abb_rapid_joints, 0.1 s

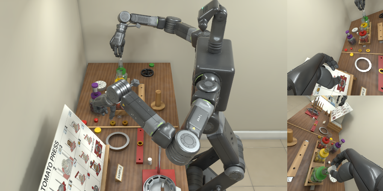R joints 79 53 -66 75 110 -82 -57, 514 -291 251, 0 0 -100, 22 98 0, 11, tips 14 32 124, 24 58 126, 6 59 125, -10 42 56, -22 42 51. L joints 89 79 -68 111 98 -72 -1, 418 330 333, 0 0 -100, -82 57 0, 26, tips 14 -26 124, 24 -67 125, 6 -67 125, -10 -40 66, -22 -39 60. Torso joints 387. Base. Camera 111 1220 1191, 13 -77 -63, -99 -17 0
T_ROB_R: MoveAbsJ [78.6,53.0,-65.7,74.6,110.4,-82.5,-57.1], vmax, fine, tool0;
T_ROB_R: g_MoveTo 11.0;
T_ROB_R: Set_thumb [14.3,32.5,124.2];
T_ROB_R: Set_index [24.0,58.0,126.2];
T_ROB_R: Set_middle [6.0,58.9,125.3];
T_ROB_R: Set_ring [-10.2,42.4,56.1];
T_ROB_R: Set_little [-21.9,41.6,51.4];
T_ROB_L: MoveAbsJ [88.8,79.0,-67.8,111.0,98.5,-72.5,-1.2], vmax, fine, tool0;
T_ROB_L: g_MoveTo 25.7;
T_ROB_L: Set_thumb [14.4,-26.4,124.2];
T_ROB_L: Set_index [23.7,-66.9,125.4];
T_ROB_L: Set_middle [6.2,-67.2,125.2];
T_ROB_L: Set_ring [-10.2,-39.9,65.9];
T_ROB_L: Set_little [-21.6,-38.7,59.5];
Set_torso [387.4];
Set_base [0.0,0.0,0.0];

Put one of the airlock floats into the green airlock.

T_ROB_R: MoveAbsJ [78.2,52.7,-65.5,73.4,111.2,-82.9,-57.7], vmax, fine, tool0;
T_ROB_R: g_MoveTo 0.0;
T_ROB_R: Set_thumb [17.3,45.5,121.2];
T_ROB_R: Set_index [22.0,48.5,122.8];
T_ROB_R: Set_middle [5.5,53.1,122.6];
T_ROB_R: Set_ring [-10.3,42.6,55.7];
T_ROB_R: Set_little [-21.5,41.5,51.4];
T_ROB_L: g_MoveTo 26.2;
T_ROB_L: Set_thumb [14.6,-26.2,124.2];
T_ROB_L: Set_index [23.7,-67.0,125.4];
T_ROB_L: Set_middle [6.2,-67.1,125.3];
T_ROB_L: Set_ring [-10.2,-39.8,65.9];
T_ROB_L: Set_little [-21.3,-38.7,59.5];
Set_base [0.2,0.0,0.0];
